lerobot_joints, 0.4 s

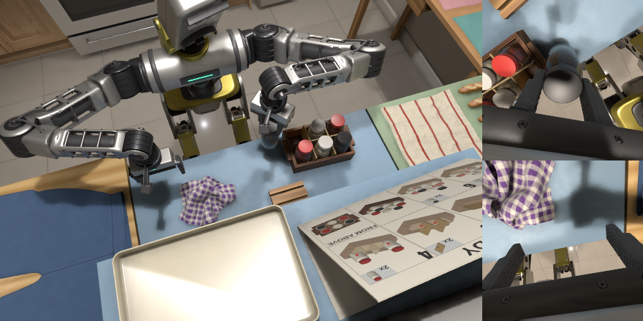R joints 118 55 -102 128 -70 89 -109, 327 -188 981, 0 0 -100, 0 -100 0, 110. L joints 107 49 -77 130 116 -102 38, 293 159 1029, 0 0 -100, -73 -68 0, 46. Torso joints 349. Base. Camera 713 -22 1849, -38 7 -92, 28 96 -4
{"right_j1.pos": 118.0, "right_j2.pos": 55.0, "right_j3.pos": -101.8, "right_j4.pos": 128.1, "right_j5.pos": -70.5, "right_j6.pos": 89.2, "right_j7.pos": -108.6, "right_grip.pos": 100, "left_j1.pos": 107.3, "left_j2.pos": 49.4, "left_j3.pos": -76.9, "left_j4.pos": 129.8, "left_j5.pos": 115.8, "left_j6.pos": -102.2, "left_j7.pos": 37.5, "left_grip.pos": 42, "t1.pos": 349.0, "forward.pos": 0.0, "left.pos": 0.0, "turn_left.pos": 0.0}

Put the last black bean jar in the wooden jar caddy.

{"right_j1.pos": 118.0, "right_j2.pos": 55.0, "right_j3.pos": -101.7, "right_j4.pos": 128.2, "right_j5.pos": -70.5, "right_j6.pos": 89.3, "right_j7.pos": -108.6, "right_grip.pos": 100, "left_j1.pos": 108.2, "left_j2.pos": 65.3, "left_j3.pos": -75.6, "left_j4.pos": 132.2, "left_j5.pos": 117.2, "left_j6.pos": -106.9, "left_j7.pos": 24.5, "left_grip.pos": 33, "t1.pos": 348.8, "forward.pos": 0.0, "left.pos": 0.0, "turn_left.pos": 0.0}
